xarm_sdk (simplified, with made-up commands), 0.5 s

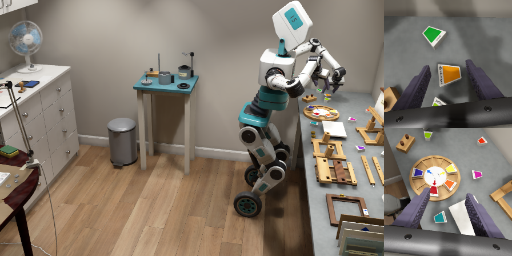R 337 -77 1043, 27 58 -77, 91 -42 0, 70. L 396 460 811, -20 56 -80, 94 34 0, 70. Base. Camera 303 -2630 1958, -27 85 -45, 95 31 1
right.set_servo_cartesian([337.0, -77.4, 1043.1, -179.7, -40.0, 65.0])
right.set_gripper_position(465)
left.set_servo_cartesian([395.9, 460.2, 811.3, -179.9, -36.8, 109.6])
left.set_gripper_position(464)
base.move(0.0, 0.0, 0.0)

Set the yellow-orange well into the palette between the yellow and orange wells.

right.set_servo_cartesian([337.1, -77.3, 1042.8, -179.8, -40.0, 65.0])
left.set_servo_cartesian([397.0, 460.5, 785.9, -179.8, -36.9, 109.3])
left.set_gripper_position(198)
base.move(-0.1, 0.0, 0.0)
